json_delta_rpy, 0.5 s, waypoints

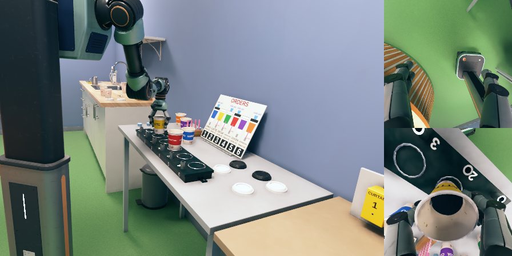R 556 -220 107, 0 0 -100, 20 98 0, 53, tips 0 -39 145, 12 32 146, -12 31 146. L 374 381 224, 0 0 -100, 0 -100 0, 126, tips 0 75 145, 12 -74 147, -12 -74 147. Base. Camera -809 -648 459, 96 17 -24, 19 -98 7

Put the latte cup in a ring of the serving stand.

{"right": {"position": {"x": 3.6, "y": 6.7, "z": -12.7}, "rotation": {"roll": 0.1, "pitch": -0.1, "yaw": 0.0}, "grip": 0.30, "thumb": {"thumb_x": 0.0, "thumb_y": 6.0, "thumb_z": -0.7}, "index": {"index_x": 0.0, "index_y": -5.5, "index_z": -0.9}, "middle": {"middle_x": 0.0, "middle_y": -3.2, "middle_z": -0.3}}, "left": {"position": {"x": 0.1, "y": 0.3, "z": -0.1}}, "base": {"forward": 0.1, "left": 0.1, "turn_left": 0.0}}
